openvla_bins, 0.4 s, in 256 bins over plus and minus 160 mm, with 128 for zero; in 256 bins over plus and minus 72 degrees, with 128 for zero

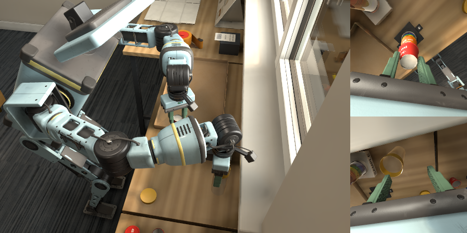R 139 179 966, 0 68 74, -17 73 -67, 78. L 9 9 1108, 1 68 73, -93 28 -25, 39. Base. Camera 1002, 0 -68 -73

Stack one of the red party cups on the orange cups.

128 128 128 128 128 128 182 128 147 148 128 128 128 89 128 128 128
